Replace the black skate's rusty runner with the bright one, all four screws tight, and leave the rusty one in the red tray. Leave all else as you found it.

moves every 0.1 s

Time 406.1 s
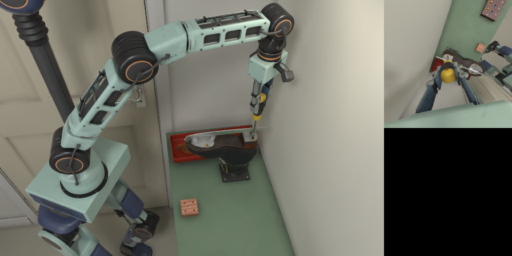C550 R555678426501600501423501436032e470613397

R500502500501550500500
R500502501501549500500
R500502500501532500500
hold
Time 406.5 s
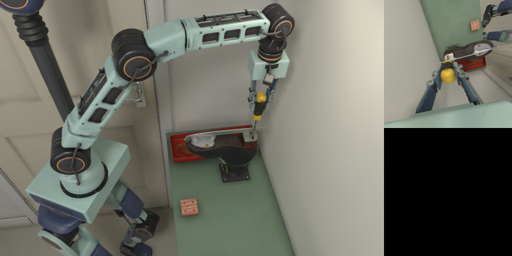C550 R555678426502600501400502491032e469612399

hold
hold
R500498500500500501500
R500493500500496501500
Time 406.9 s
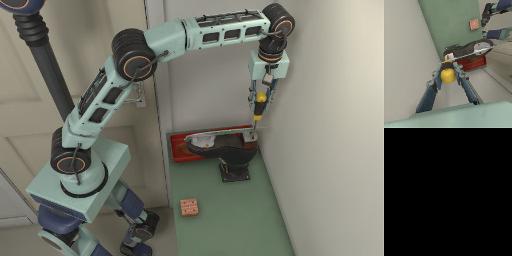C550 R555678426501600501400501491032e469612399

R500485500500495501500
R501478498499496500500
R502467497499496500500
R500461495500495501500
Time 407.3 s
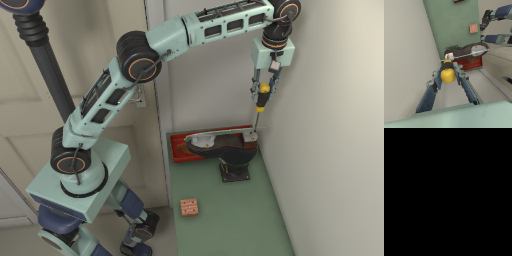C550 R555666426501600500401501484032e471614400

R490471487500495501500
R479483479501495501500
R468493471502494501500
R462499467503494501500
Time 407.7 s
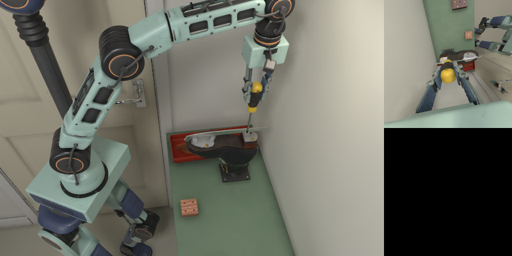C550 R545659415500600503403500475032e463608395

R461506466503494501500
R464512466503493502500
R475526470505493503500
R487539476506494504500
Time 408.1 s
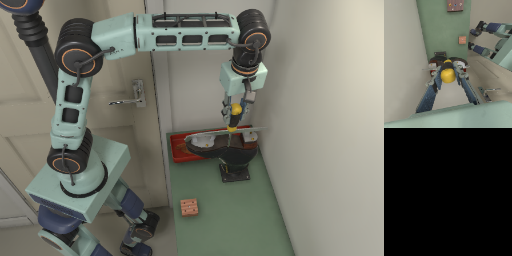C550 R532668401497599510406500466032e446599387

R493546479506494504500
R494549481506494504500
R495548482506494503500
R496548482506494503500
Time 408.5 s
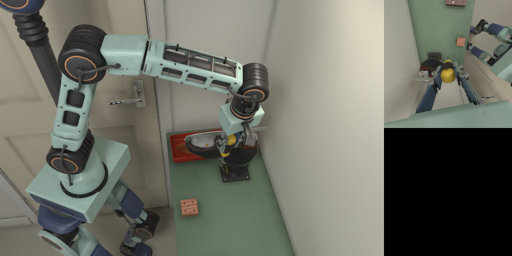C550 R529689393490598519410499457032e449600384

R496548482507495503500
R496549482507495503500
R497548483506494503500
R497549483506494503500
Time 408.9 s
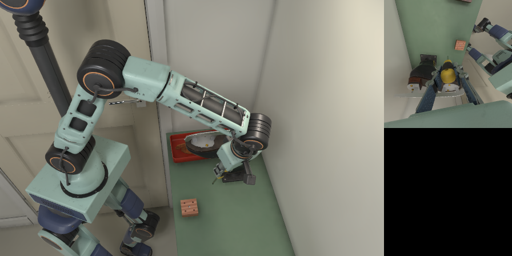C550 R527711385483595528414499449032e458605378

R497549484506494503500
R497548485506495503500
R498543489504497502500e524520481
R500536493502498501500
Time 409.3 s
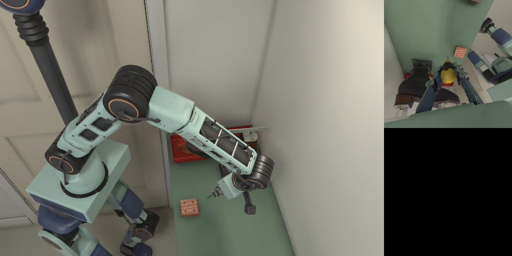C550 R526732380477591534417500444032e471614370

R500528496501499501500
R501521498
R504516495
R506515491499500499500
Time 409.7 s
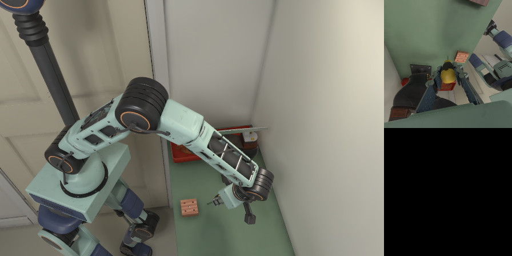C550 R527741378476591534418500443032e476620367

R508518489499500499500
R509523487498500498500
R509528488497500498500
R508526489497500498500
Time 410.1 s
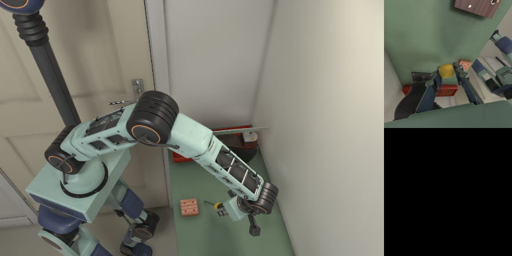C550 R531750372477591534418500443033e481626363

R507526489496500498500
R507527490496500497500
R506527492
R504527493497500498500
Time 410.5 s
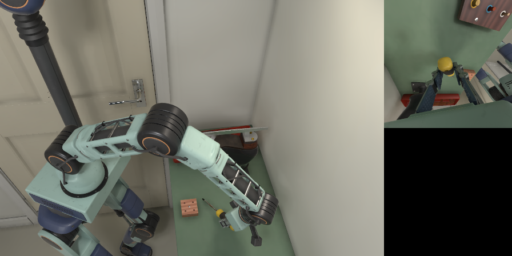C550 R534761368478592531418500443033e486633361

R504527494497500498500
R503526495497500498500
R502520497
R501515499
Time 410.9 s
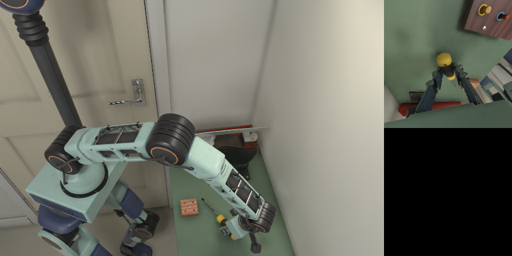C550 R535771367479593530418500443032e490640360

R501512500498500498500
R501510500
hold
hold
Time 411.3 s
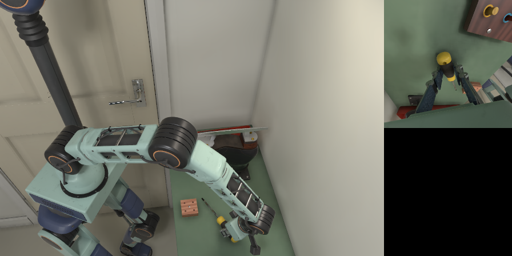C550 R535774367480593530418500443032e491642360

R500501501
hold
R500501500499500499513
R500501500
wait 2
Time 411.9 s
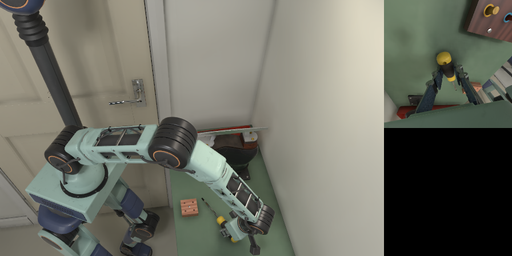C550 R535774367480593530418501443033e491642359

hold
hold
hold
hold
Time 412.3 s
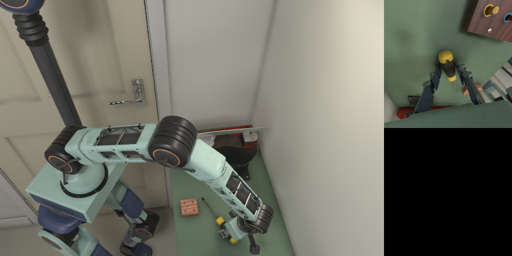C550 R535775367481594529418501443045e491642360

R500491500
R500481500500500500535
R500469500
R499461500
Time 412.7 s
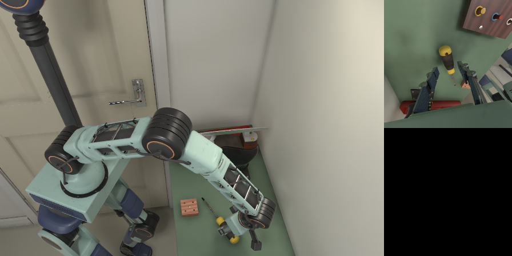C550 R535764367481594528418501443065e488636361

R500458501
R500459501
R499468500500500501500
R499480500
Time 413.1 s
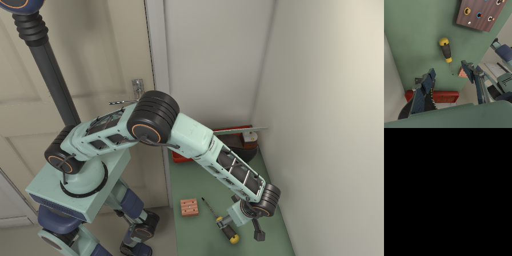C550 R535748367481594528418501443080e482627364

R501490500
hold
hold
hold
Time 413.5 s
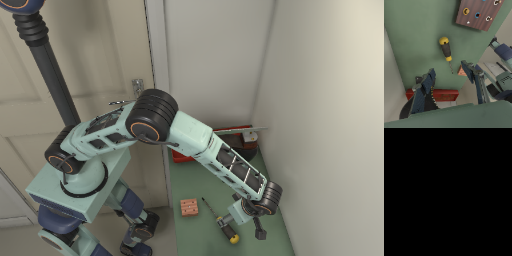C550 R535747367481594528418500443080e481626364

hold
hold
hold
hold
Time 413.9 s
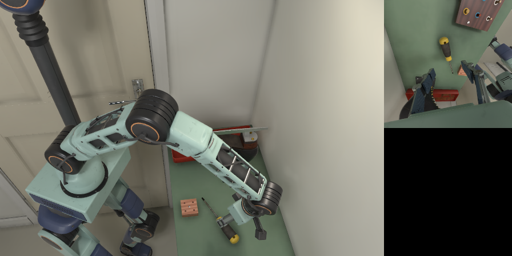C550 R535747367481594528418500443080e481626364

hold
hold
hold
hold
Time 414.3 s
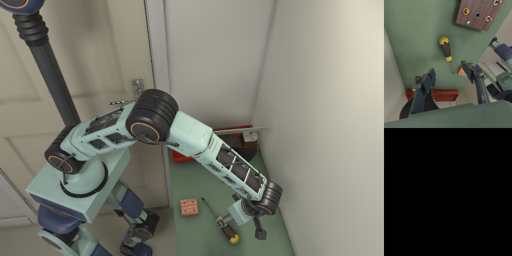C550 R535747367481594528418500443080e481626364

done
